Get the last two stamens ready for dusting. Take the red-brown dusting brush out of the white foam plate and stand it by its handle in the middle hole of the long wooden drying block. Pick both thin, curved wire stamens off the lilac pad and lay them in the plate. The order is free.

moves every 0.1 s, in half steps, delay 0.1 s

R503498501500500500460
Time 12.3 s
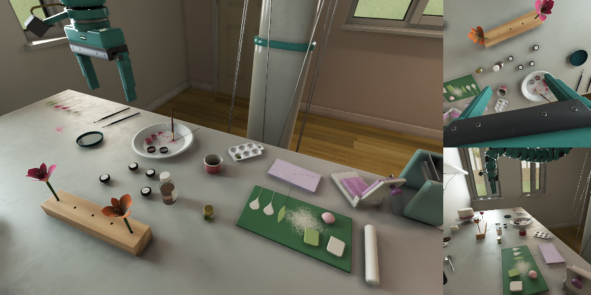C538 R440554366500600500414500551110e453482420

R515500504500502500460e500494500
R528504503502506499460e506482495
R545510501502508499500e513482494
R563516504502512499460
R581524509504514498460
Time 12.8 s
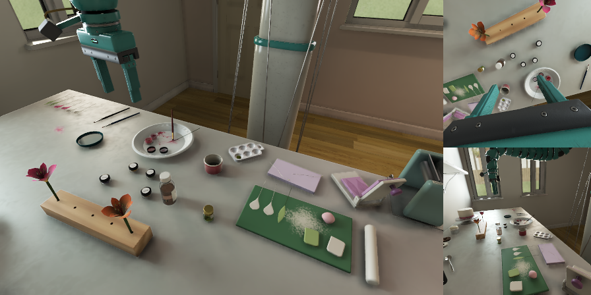C538 R447555367501600501417500555071e454479420

R592530508503514497460
R598536507505516496460
R601538508505520496480
R600540506505520496500
R598540507503520497500
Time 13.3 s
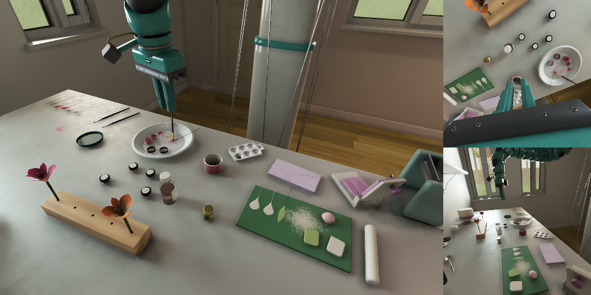C538 R471565369504600505426500568016e467485419

R600540506503518497500
R600540506502516495500
R600540506503516497500
R598540507503518497500
R600540506503518497500
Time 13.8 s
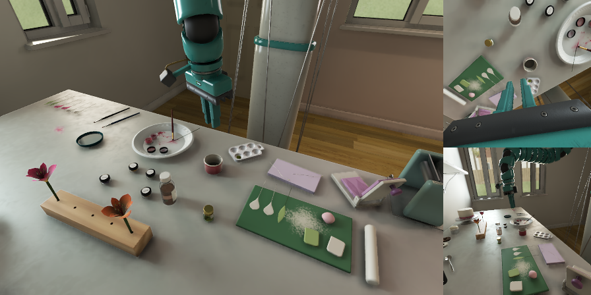C538 R497576370509599507439500579016e481493417

R600540506502518495500
R601538508502518495500
R598538507502518495500
R601538508502518495500
R603536507502518495500
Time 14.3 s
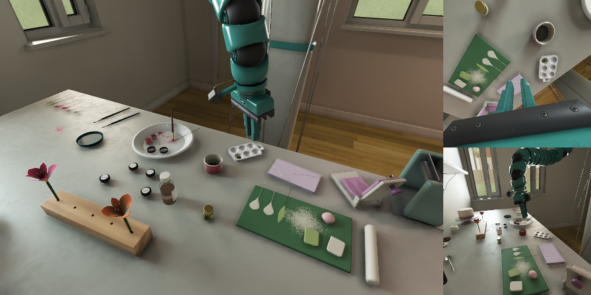C538 R524587372514599508453500588016e496502416

R602534506500520496500
R601534504502522495500
R601534504502522495500
R602532506499520494500
R601532508499518494500
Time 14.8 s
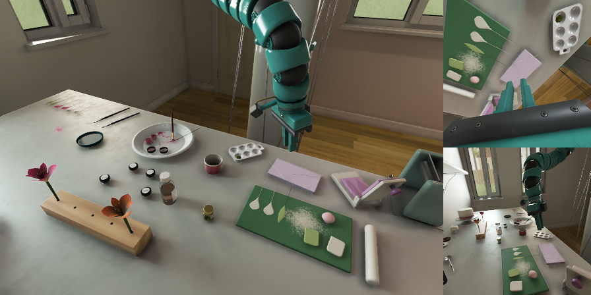C538 R551597373520598507471499596016e514513416

R596530506500516496500
R588526505501512497500
R577520504499510498500
R561514503498508496500
R544510504498506496500
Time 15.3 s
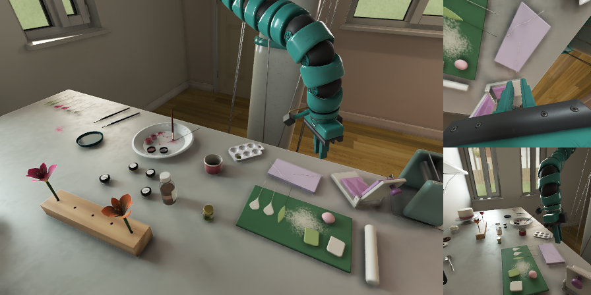C538 R574604375524597505483499599016e532522417

R524504500
R513500500498502501500
hold
hold
hold
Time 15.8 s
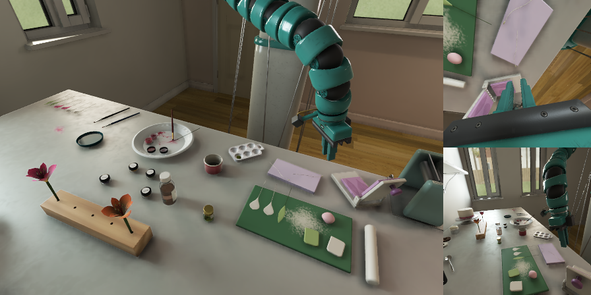C538 R579605375525597504485500599016e537522417

hold
hold
R499496503
hold
R501498502
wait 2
R501500502
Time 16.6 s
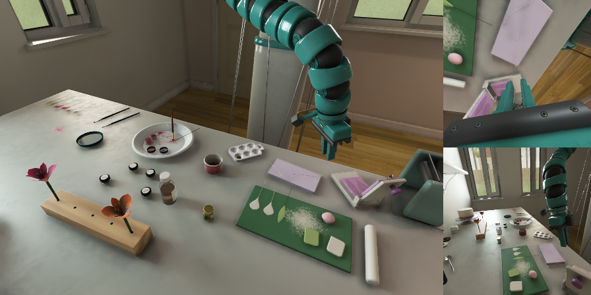C538 R579605375525597504485500599016e537523417

R501510502e497510497
R501526502e499528498
R501540502e499540498
R501542502e499542498
R501532502e498536501
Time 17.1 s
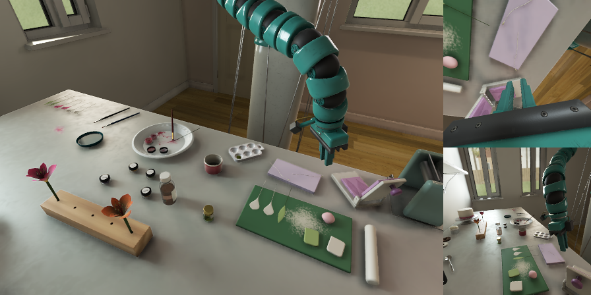C538 R579612375525597504485500599016e536528417

R501516502e501520502
hold
hold
hold
hold
R505512502500500500497
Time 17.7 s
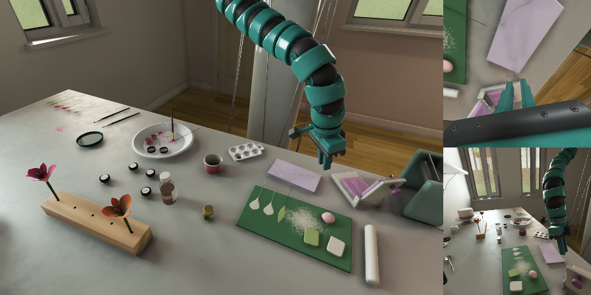C538 R579615375525597504485500599016e537532417

R512524501500500500496
R514532502500500500500
R515536504500500500497
R511532504
R507524501
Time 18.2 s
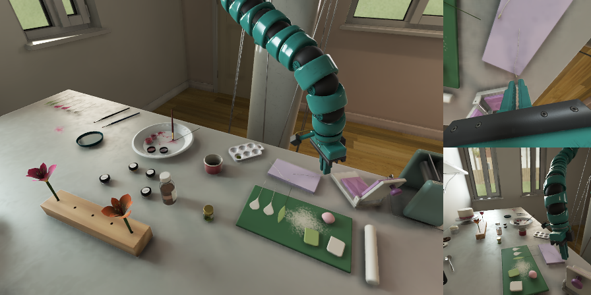C538 R581622375525597504485500599007e540534415

R503518501
R500514500
hold
R500502500500500500505
hold
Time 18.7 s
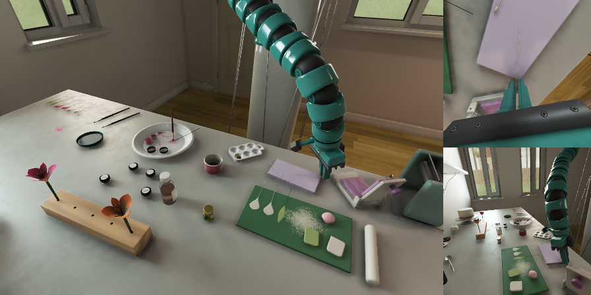C538 R582626375525597504485500599007e542535414

R501500502498500501497
R502500504498500501497
hold
R499500503500500500497
hold
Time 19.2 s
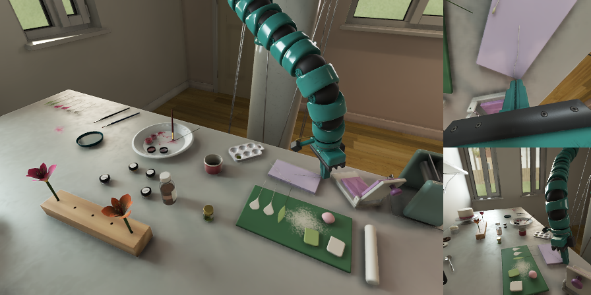C538 R582626375525597503485500599009e542535414

R499492503
R501480502
R501468502
R501464502
R501468502
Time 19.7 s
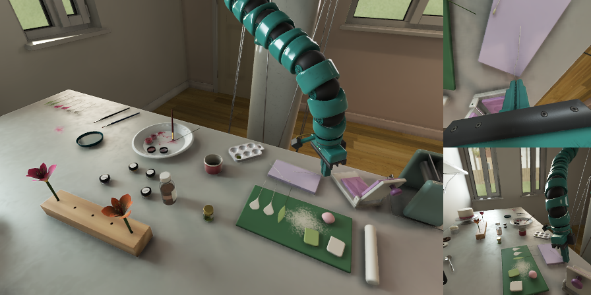C538 R582623375525597503485500599002e541534415

R501476502
R501486502
hold
hold
R500498500
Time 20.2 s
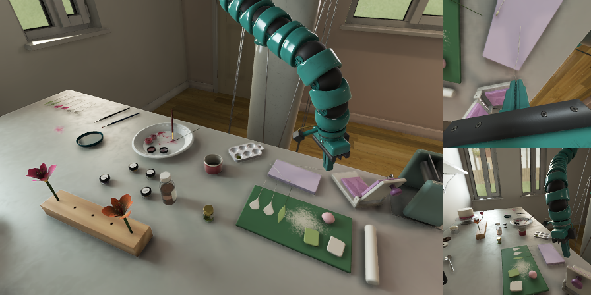C538 R582618375525597504485500599002e539532415

hold
Re502508504
Re506520513
R502500504e509526520
Re511526519
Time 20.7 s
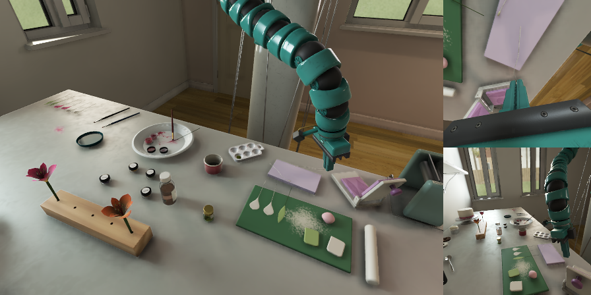C538 R582618375525597504485500599002e540533416

Re510522513
Re510520511
R500502504
Re507514506
hold
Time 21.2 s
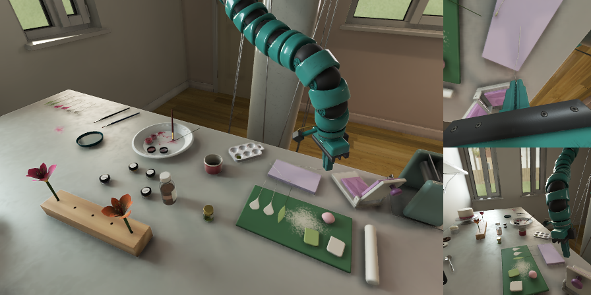C538 R582618375525597504485500599002e542539420

R502498499500500500500e505512506
hold
R501498502
Re502506504
hold
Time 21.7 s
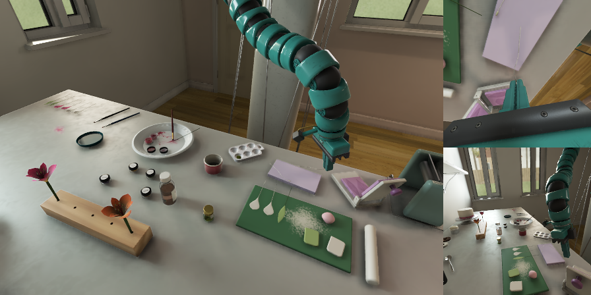C538 R582618375526597504485500599002e543542421

R501500502
hold
Re503508501
hold
hold
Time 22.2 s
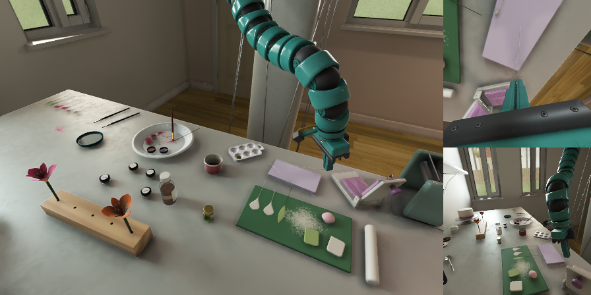C538 R582618375525597504485500599002e544543422

hold
hold
hold
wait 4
Re504494500
hold
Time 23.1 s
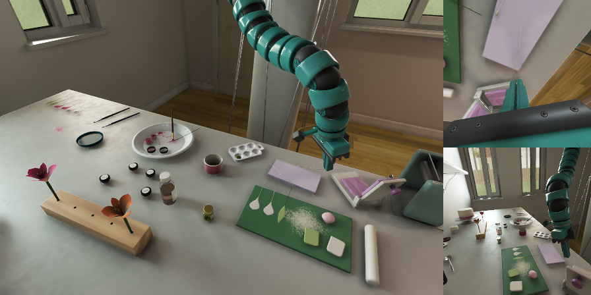C538 R582618375526597504485500599002e544544422

Re506482499
hold
Re508488498
hold
R501498502e511486499
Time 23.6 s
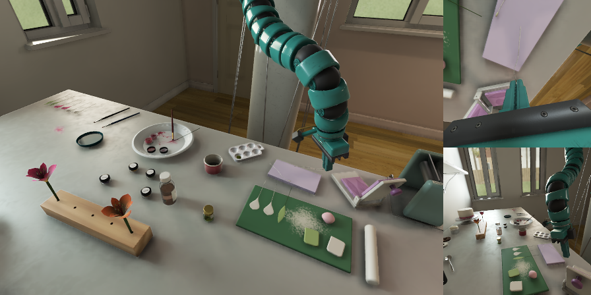C538 R582618375526597504485500599002e545541422

Re512484501
R501498502
R502496499e514482498
Re519476498
R495496504e510484502
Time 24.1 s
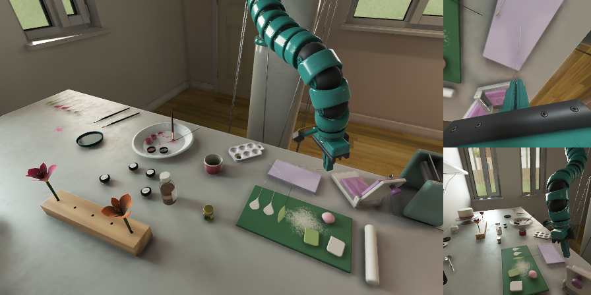C538 R582617375526597504485500599002e547537422

R482490508e485502511
R462482513
R447476518498498501500
R430472526500496500500
R416474532500496500500
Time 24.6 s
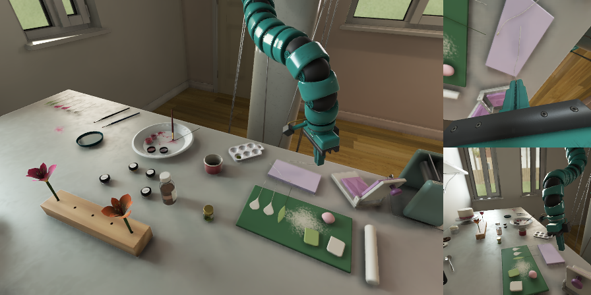C538 R573613378525597503484501599002e540538425

R405478538502496499500
R401486539502494499500
R400492540502494499500
R400496537502494499500
R402500537
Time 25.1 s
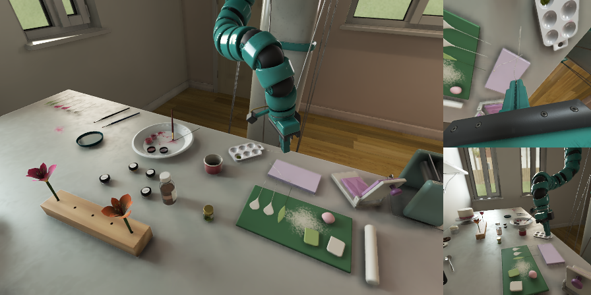C538 R548609387525597504480501598002e510542432

R401500535502496499500
R400500537
R398500536503496501500
R400500536502494499500
R400500537502494499500
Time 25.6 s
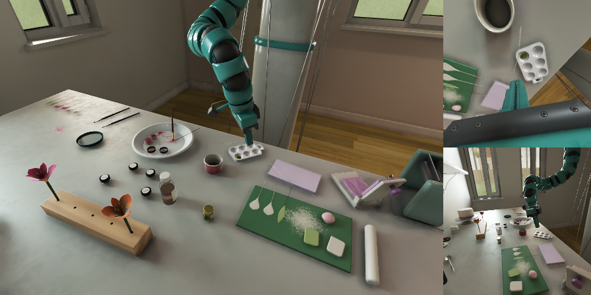C538 R521609396525597505476501597002e486543442

R399500538503496501500
R400500537501496502500e441508543
R402500537500494500500e443508544
R402498532500494500500e446498540
R401498535e449492537
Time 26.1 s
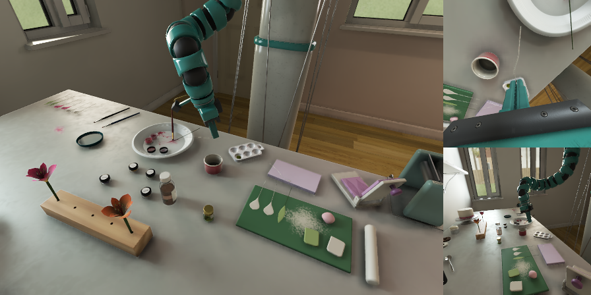C538 R493609406525597507471501596002e468543454

R402498537500496500500e454500534
R402500537500494500500e458500533
R408504534501494502500
R415512531501494502500
R430530526
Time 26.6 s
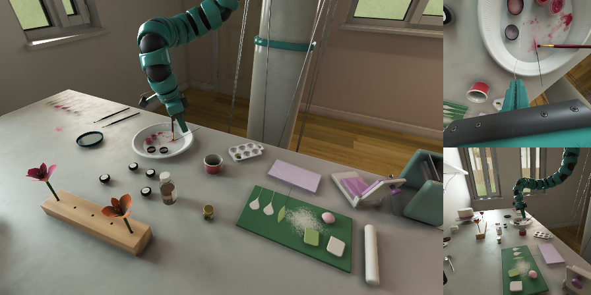C538 R467610415525597508466500594002e455542464

R448544520
R468552513
R482552508
R495546504
R501538502
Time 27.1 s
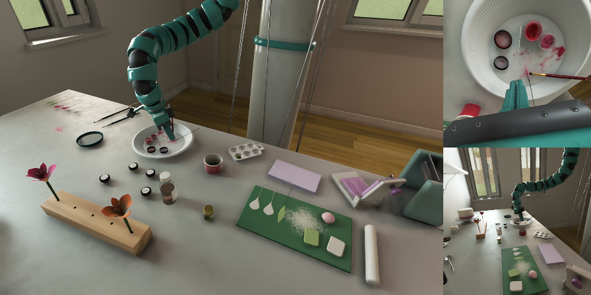C538 R456622419525596509465500594002e454547465

R503528501
R501518502501498502507
hold
hold
hold
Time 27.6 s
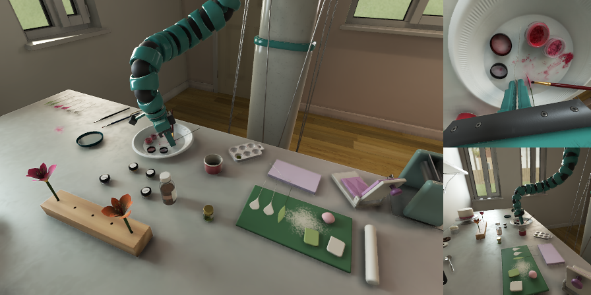C538 R456628419524597509465500594008e456550464

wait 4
R504498498
hold
hold
hold
R503482501
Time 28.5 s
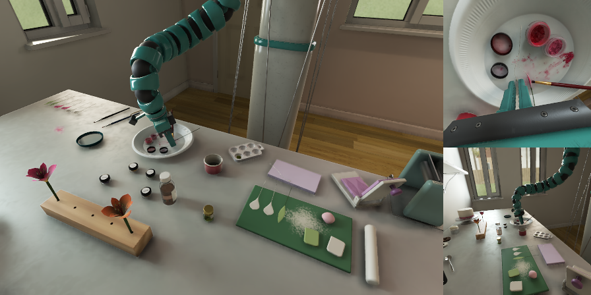C538 R456628419524597509465500594008e456550464

R504462500498498501500
R510444498498494501500
R517432494500492500500
R531434486500488500500
R544446480498480501508
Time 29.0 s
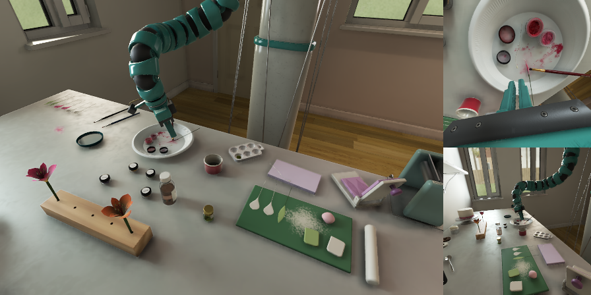C538 R458615418523597510461500592008e454545465

R547466478496472502500
R545482477496466502500e521488470
R551492476497464503500
R558496473497464503500
R563498471497462503500
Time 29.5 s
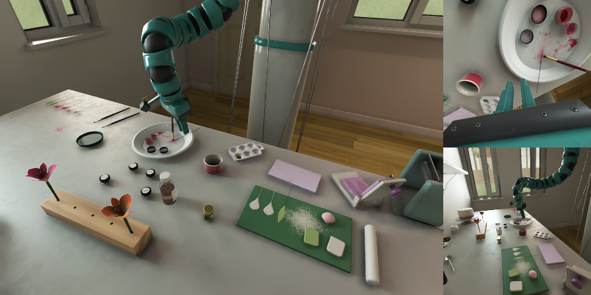C538 R471609412517598512436501577016e458541459

R565500470496462502500
R566498467496464502500
R564498468495464504500
R563498469495464504500e548492465
R561498470495464503500e549488464
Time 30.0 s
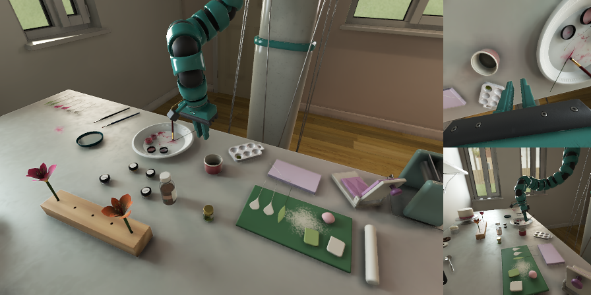C538 R487609404510599514414501551016e471543449

R561498470495464503500
R559498470497464503500
R561498470497462503500
R563498469495462503500
R565498470494464501500
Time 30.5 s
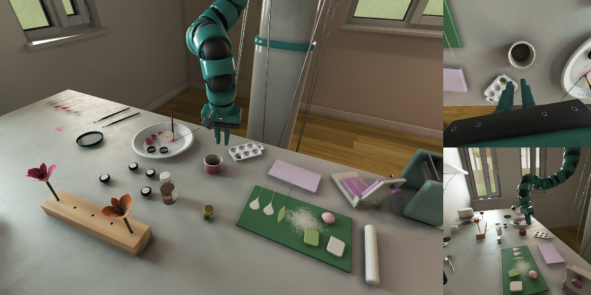C538 R503609395503599513402500518016e485542440

R565500470496464500500
R564500468496464500500e562488471
R563498469495464498500
R563498469493464499500
R559500470493464499500
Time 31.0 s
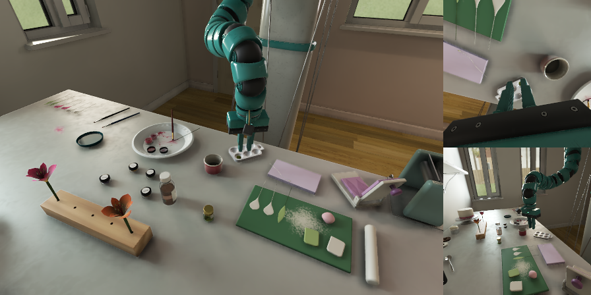C538 R520609387500600509401501484016e500540433

R554502473494464501500
R550502475494464501500
R548502475496464500500
R551506476495464498500
R563514469495466498500e576490483
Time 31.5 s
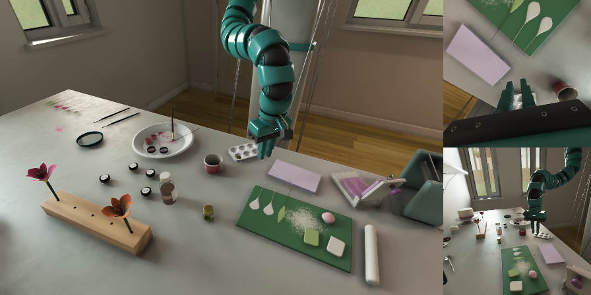C538 R534610379498600504412501452016e515540428

R576518460495468498500
R574518465495470498500
R560518472495474498500
R540518481497482499500
R531510486497486499500
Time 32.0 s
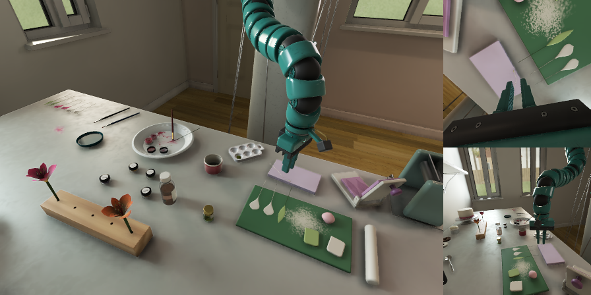C538 R551616371500600501429501430016e536538423

R514506496
hold
hold
hold
hold
